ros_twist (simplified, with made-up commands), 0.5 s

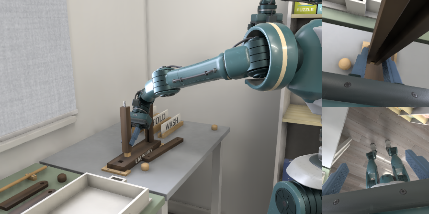R 416 2 457, 0 0 -100, 0 -100 0, 110. L 427 555 109, -54 47 -70, 66 75 0, 27. Base. Camera -721 673 560, 94 -21 -26, -22 -98 -2

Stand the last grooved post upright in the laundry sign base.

right_twist: {linear: {x: 0.000, y: 0.000, z: 0.000}, angular: {x: 0.00, y: 0.00, z: 0.00}}
right_gripper: {position: 0.110}
left_twist: {linear: {x: 0.011, y: 0.040, z: -0.018}, angular: {x: 0.01, y: 0.01, z: 0.02}}
left_gripper: {position: 0.000}
cmd_vel: {linear: {x: 0.000, y: 0.000}, angular: {z: 0.000}}
